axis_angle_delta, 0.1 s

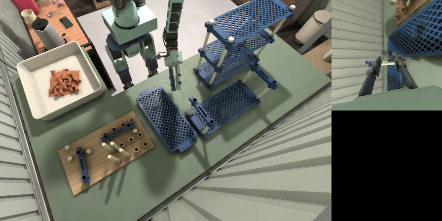R 509 31 971, 82 -39 -43, -53 -23 -81, 40. Base. Camera 887 -286 1738, -34 23 -91, 53 84 1

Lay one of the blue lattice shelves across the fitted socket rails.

position: -0.8 0.8 -2.2; rotation: 0.44 -0.52 -0.73 8.9
